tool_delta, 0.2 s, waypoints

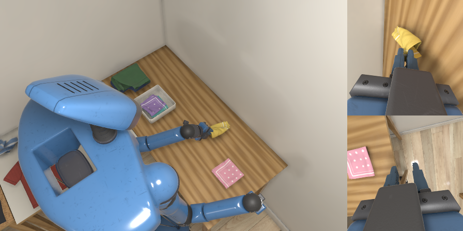R 327 1419 373, 29 92 24, 58 3 -82, 34. L 132 1458 784, 55 74 39, -58 68 -45, 9. Base. Camera 2378, -4 85 52, 100 5 0

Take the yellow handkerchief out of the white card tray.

R500500500 L503527499500500500491 B500500500
